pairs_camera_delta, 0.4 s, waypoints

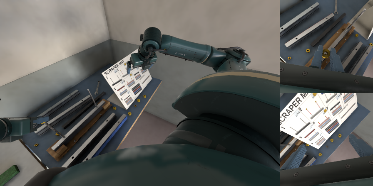R -5 -128 546, -22 25 94, 91 -29 29, 110. L -403 107 416, -1 3 100, 100 -1 1, 19. Base. Camera 606, 0 -70 -71

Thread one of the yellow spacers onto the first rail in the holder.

R: position x=-1 y=+0 z=+1 rotation rx=+0.0 ry=-0.1 rz=+0.5 | L: position x=-1 y=+0 z=-3 rotation rx=-0.3 ry=-0.3 rz=-0.5 grip=-4 | base forward=+0 left=+0 turn_left=+0.0
